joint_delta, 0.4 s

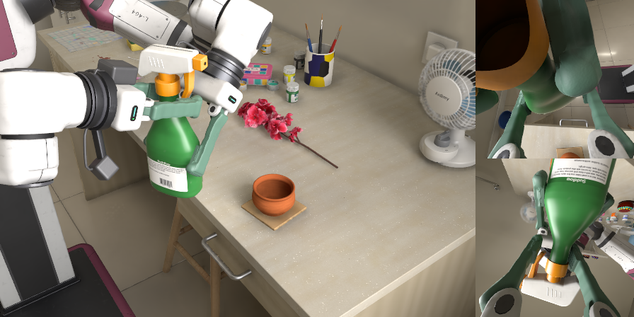R joints 74 -9 36 -106 82 -70, 490 209 311, -21 90 -37, -98 -21 2, 44. L joints 36 45 110 93 -98 -30, 484 203 223, 14 -70 -70, -98 -19 0, 81. Torso joints 684. Camera 1023 -52 637, -67 45 -59, 57 82 -1

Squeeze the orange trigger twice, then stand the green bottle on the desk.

R500500503500502494539 L503500499506494495490
